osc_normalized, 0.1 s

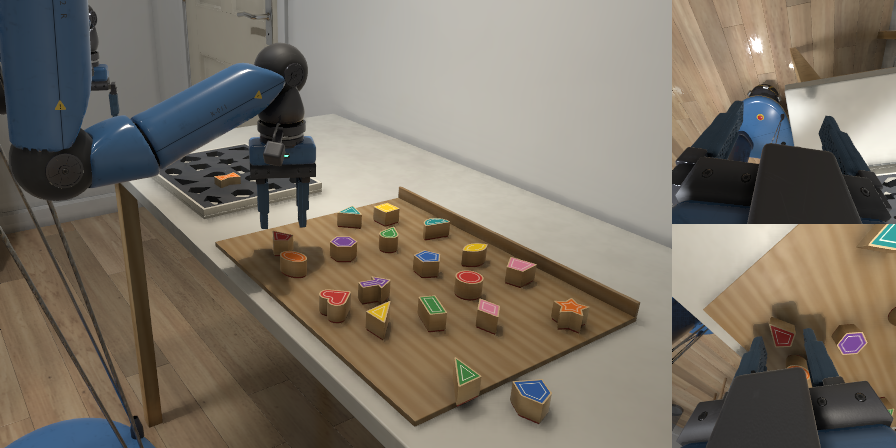R 344 -254 65, 0 0 -100, 82 -57 0, 47. L 355 447 68, 0 0 -100, 87 -50 0, 94. Base. Camera -227 -974 462, 63 66 -41, 73 -68 2

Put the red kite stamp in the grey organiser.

[0.000, 0.000, -0.037, 0.000, 0.000, 0.000, 0.00, 0.000, 0.000, 0.000, 0.000, 0.000, 0.000, -1.00, 0.000, 0.000, 0.000]
